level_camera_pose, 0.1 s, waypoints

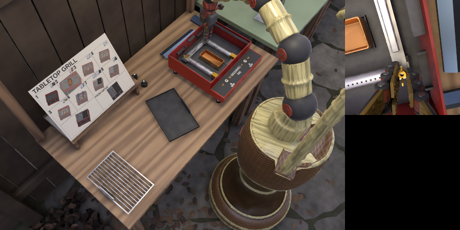R 184 1307 1263, 0 100 1, -61 0 79, 11. Base. Camera 2218, 0 87 50, 100 0 0
R546827566500600501439500579011 B500500500

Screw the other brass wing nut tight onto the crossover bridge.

R546829566500600500439500579000 B500499500
